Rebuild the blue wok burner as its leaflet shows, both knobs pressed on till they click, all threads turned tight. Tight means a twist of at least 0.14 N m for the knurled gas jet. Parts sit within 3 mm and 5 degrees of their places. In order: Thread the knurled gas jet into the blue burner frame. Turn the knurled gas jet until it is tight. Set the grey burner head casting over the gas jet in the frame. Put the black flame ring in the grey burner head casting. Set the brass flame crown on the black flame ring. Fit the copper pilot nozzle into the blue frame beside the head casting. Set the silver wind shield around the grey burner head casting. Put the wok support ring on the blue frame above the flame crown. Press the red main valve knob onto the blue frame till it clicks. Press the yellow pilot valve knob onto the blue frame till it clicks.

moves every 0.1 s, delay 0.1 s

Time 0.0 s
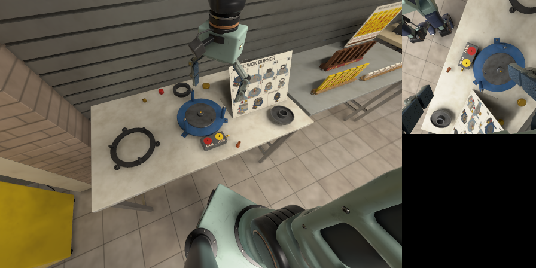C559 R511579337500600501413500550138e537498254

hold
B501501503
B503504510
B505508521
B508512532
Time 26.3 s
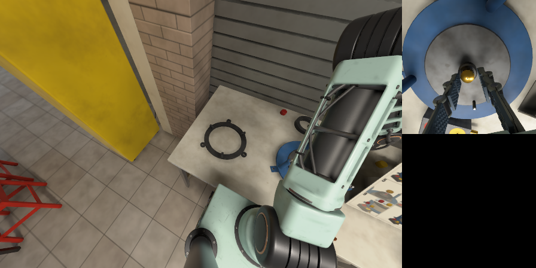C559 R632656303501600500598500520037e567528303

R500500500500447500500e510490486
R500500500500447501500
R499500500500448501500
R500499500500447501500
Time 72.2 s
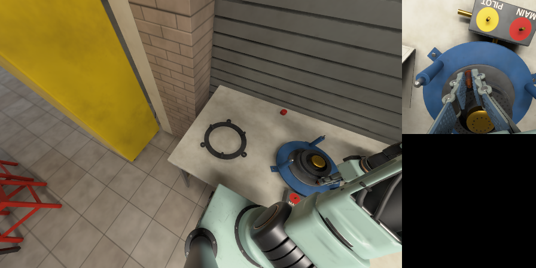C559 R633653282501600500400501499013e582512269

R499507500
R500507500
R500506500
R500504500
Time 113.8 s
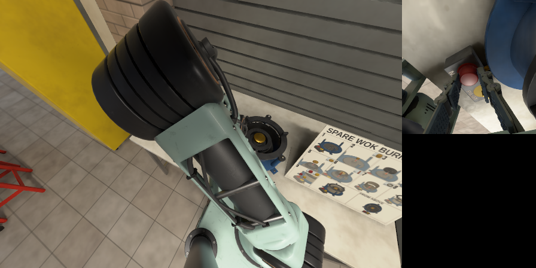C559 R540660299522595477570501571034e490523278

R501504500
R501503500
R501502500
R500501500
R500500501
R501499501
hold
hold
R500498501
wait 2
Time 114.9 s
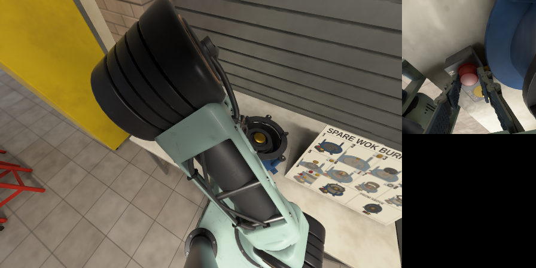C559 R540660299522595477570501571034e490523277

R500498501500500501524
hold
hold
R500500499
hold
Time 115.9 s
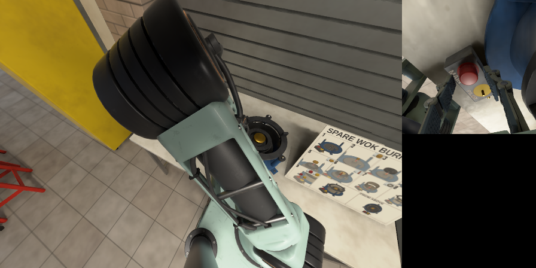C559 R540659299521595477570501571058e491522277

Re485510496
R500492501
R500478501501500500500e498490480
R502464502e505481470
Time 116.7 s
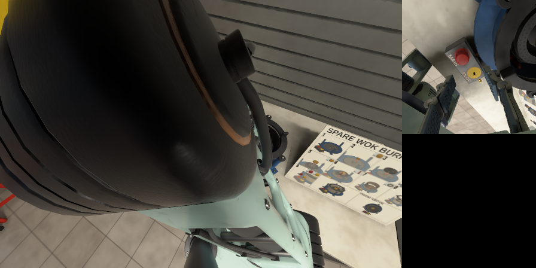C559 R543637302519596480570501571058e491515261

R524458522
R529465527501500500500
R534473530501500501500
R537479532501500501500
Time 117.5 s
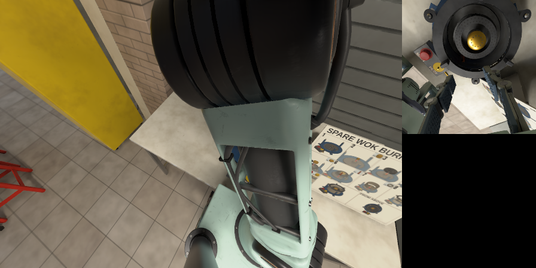C559 R571614326515598484571501571058e506512275

R544495529502500501500
R546495526503500501500
R549495523503499501500
R549494518503499501500
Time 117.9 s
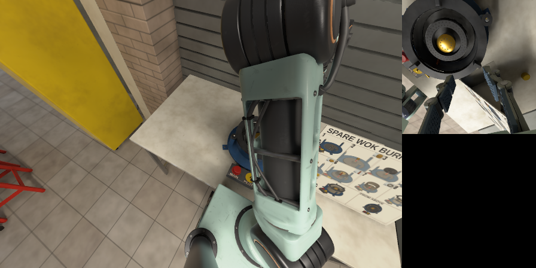C559 R591611338512598486571502571058e519516291

R551494515503500501500
R551495511503500502500e536513521
R552494507503500502500
R553494502503500501500
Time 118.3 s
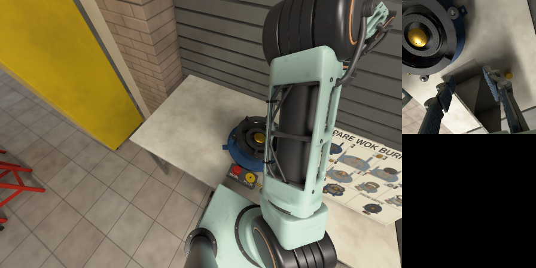C559 R614608344509599489570501571058e535522301

R553495499503500501500
R553496496502500501500
R553497494502500501500
R551503493503500502500
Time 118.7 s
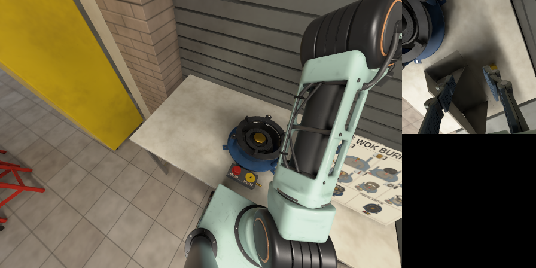C559 R637606343507599492570501571058e554527306

R550509492
R548520492502500501500
R543529493502500501500e539528501
R535537495503500501500e532528502
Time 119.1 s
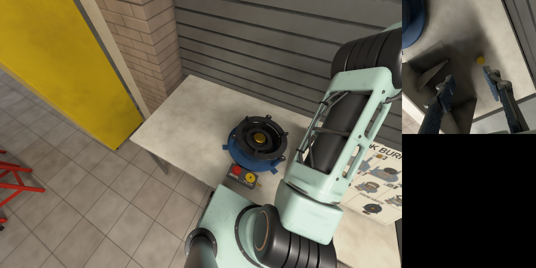C559 R659612340504600494570501571058e575536306

R529544496503500501500
R522549497
R516551497502500501500
R510551499502500501500
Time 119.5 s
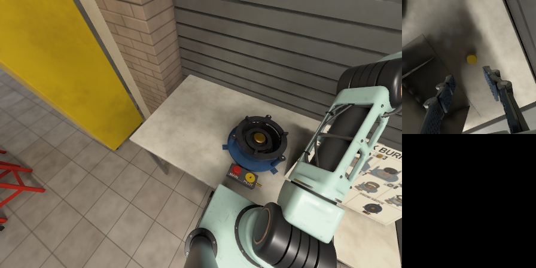C559 R670631338502600497570501571058e588549306

R507552498
R504547500502500500500
R502536500
R500523499501500500500
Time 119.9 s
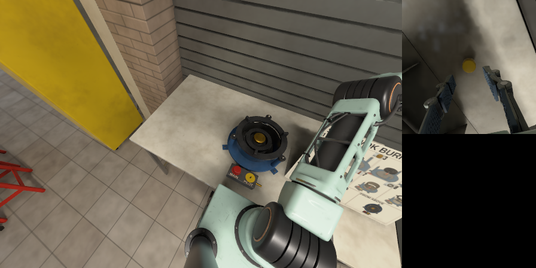C559 R673652337500600500570500571058e594559307

R499510500
hold
hold
R500509501
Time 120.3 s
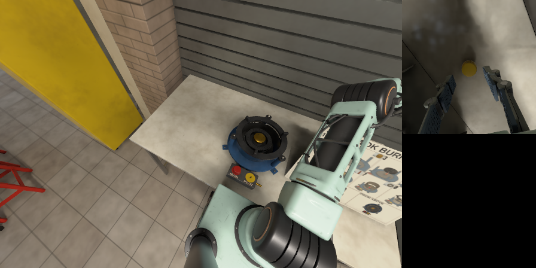C559 R673657337500600500570500571058e595562307

R500518501e501513504
R500522500
R499519500
R499514500
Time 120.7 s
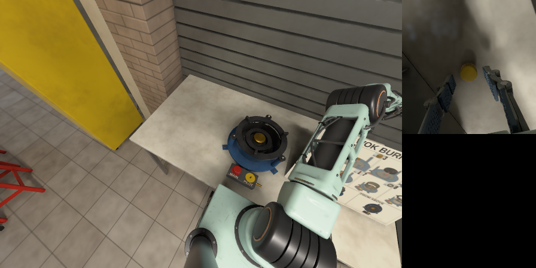C559 R673664338500600500570500571058e595566308

R500510500
hold
R500502500
hold
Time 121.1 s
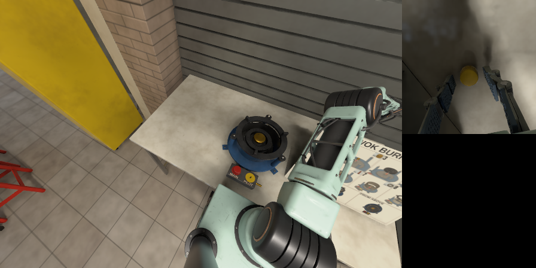C559 R673668338500600500570500571058e596568309

hold
R500500500500500500460
R500500500500500500460
R500500500500500500460
R500500500500500500460
R500500500500500500462
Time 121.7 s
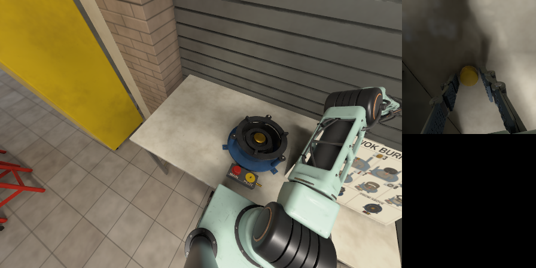C559 R673668338500600500570500571038e596569309

hold
hold
hold
R500499500
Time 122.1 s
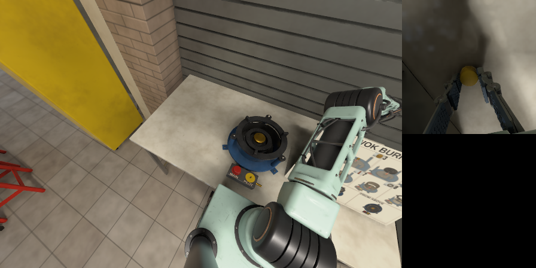C559 R673668338500600500570500571033e596569309

R500494500
R500487500
R500478500
R500473500
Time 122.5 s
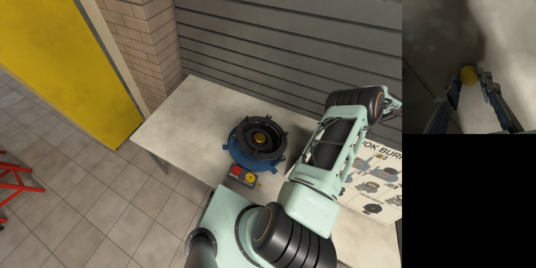C559 R673665338500600500570500571033e595567309

R500481500
hold
hold
hold
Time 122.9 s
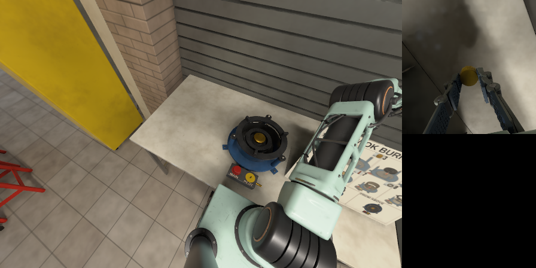C559 R673658338500600500570500571033e594563308

hold
R500494500
R500485501
R500472501
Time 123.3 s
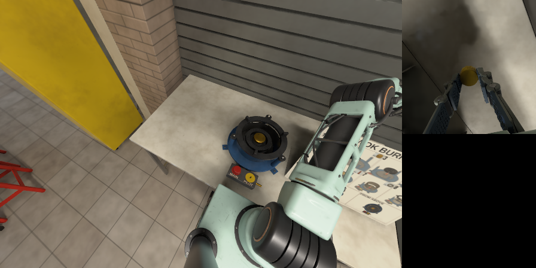C559 R673656338500600500570500571033e594562308

R500461500
R500457500
R500457500
R501457500e499488495
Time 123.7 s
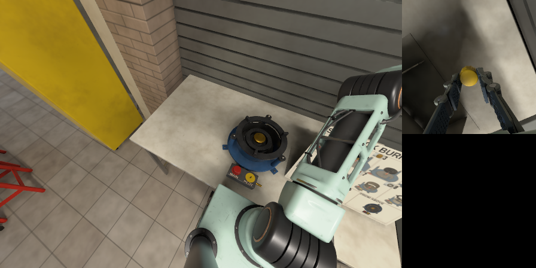C559 R673639338500600500570499571033e593555306

R500458500
R500459501
R501457500
R501457500
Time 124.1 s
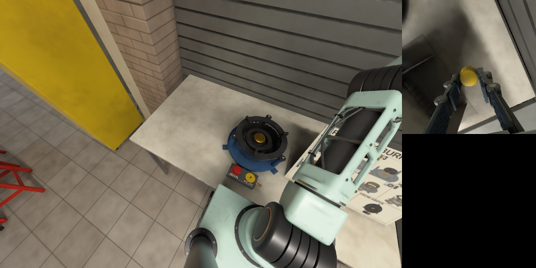C559 R673620338501600500570500571033e592549303

R500457500
R500459500
R500461500
R500476500
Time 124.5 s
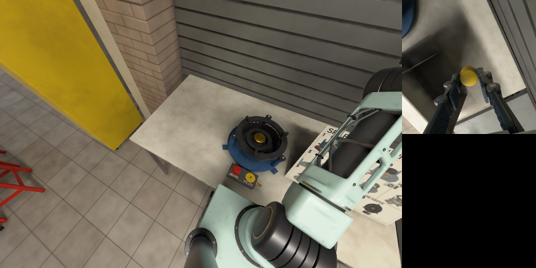C559 R673602338501600500570500571033e595545298

R500492500
hold
hold
hold
hold
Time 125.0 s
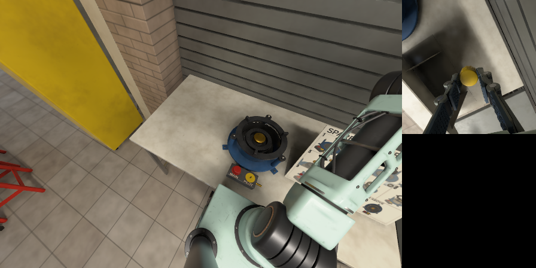C559 R673598338500600500570500571033e598546296

B496499500
B484499500
B468499501
B456499501
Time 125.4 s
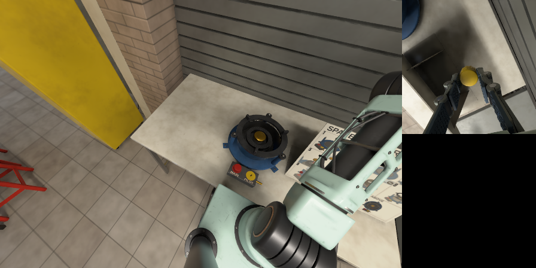C559 R673598337500600499570501571033e598546297

B453499501
B459499501
B473499501
hold
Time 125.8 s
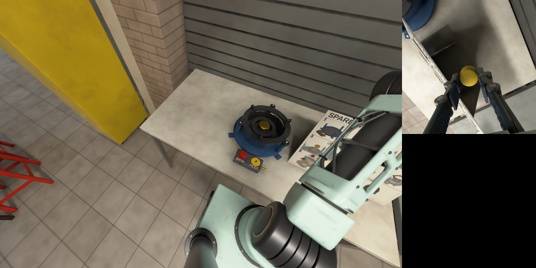C559 R673597338501600500570499571033e599545298

hold
R500500501 B500500500
R493490498500499500500
R483479494501498500500
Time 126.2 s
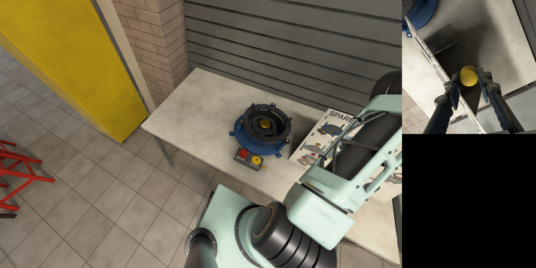C559 R672597337500600500570500571033e597545296

R470483494500496499500
R460493491499495499500
R452499488499495500500
R449504486499495501500
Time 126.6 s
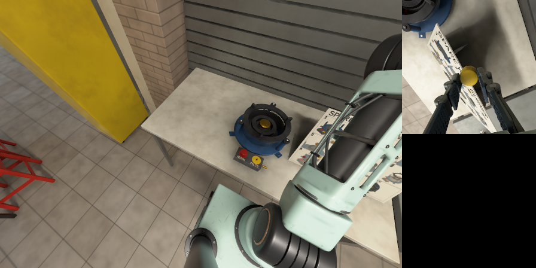C559 R658592334501600501565498576033e581531298

R449510486499494501500
R448513486499494500500
R450515486499494500500e459477483
R450519487499493501500
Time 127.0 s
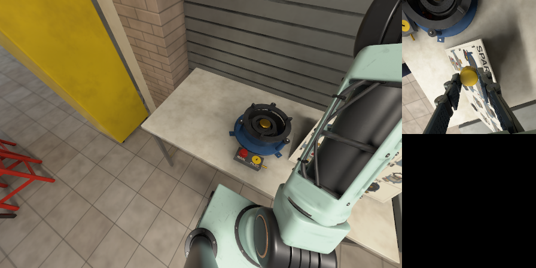C559 R636596329501600501558498581033e559516292

R452521488499493501500
R452523487499494501500
R454525487499494501500
R456526488499493500500
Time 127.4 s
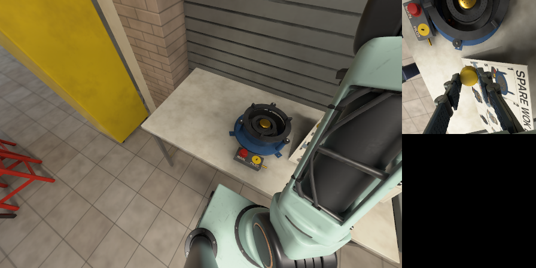C559 R614606323501600501550499587033e545507282

R456528489500493500500
R456530489500494501500
R457532489500494501500
R459533490500493500500
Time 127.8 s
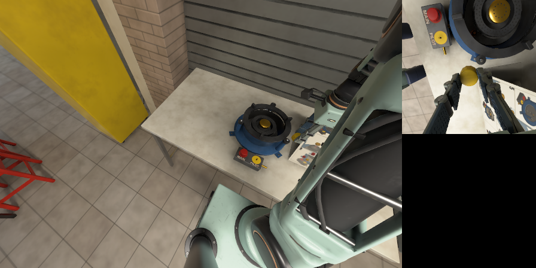C559 R595620319501600501541499591033e538503272

R460535489500494500500
R462535490500495501500
R465538491500494501500
R469540492500494500500
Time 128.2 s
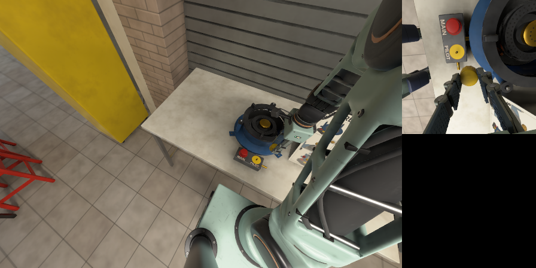C559 R577636314500600501532499595033e535502270

R477537493500496500500
R486533495500497501500e499512525
R494520498
hold
